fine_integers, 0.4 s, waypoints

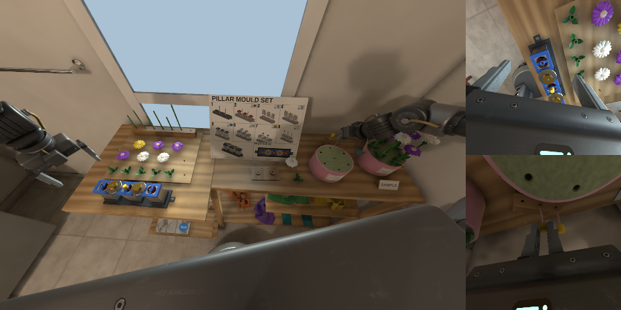R 506 -611 110, 50 -15 -85, 30 95 1, 14. L 481 440 202, 0 0 -100, 68 -74 0, 110. Base. Head -11 54. Camera 122 -14 648, 58 -11 -81, -19 -98 0
50554,-61087,10958,3944,25652,-1034,1425,48131,44022,20208,-29267,-11381,-67,11000,0,0,0,-1939,9397

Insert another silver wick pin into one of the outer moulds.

50566,-61088,11940,3940,25649,-1027,29,48129,44043,20198,-29269,-11381,-66,11000,-1,0,-3,-1948,9397
